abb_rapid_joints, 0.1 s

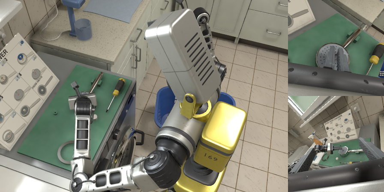R joints 6 42 54 132 -76 83 8, 348 -316 1194, 75 64 -15, 56 -75 -35, 110. L joints 51 24 -60 96 -134 48 12, 546 -35 937, 53 -63 -57, -76 -65 0, 8. Torso joints 414. Base. Camera -57 604 1996, 26 -57 -78, -89 -46 3
T_ROB_R: MoveAbsJ [5.8,41.9,53.6,132.4,-76.2,83.0,8.3], vmax, fine, tool0;
T_ROB_R: g_MoveTo 110.0;
T_ROB_L: MoveAbsJ [51.4,24.3,-60.3,96.3,-133.9,48.5,11.8], vmax, fine, tool0;
T_ROB_L: g_MoveTo 7.7;
Set_torso [413.5];
Set_base [0.0,0.0,0.0];

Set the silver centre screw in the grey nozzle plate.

T_ROB_L: MoveAbsJ [50.9,24.2,-60.5,95.9,-134.2,47.8,11.6], vmax, fine, tool0;
T_ROB_L: g_MoveTo 0.0;
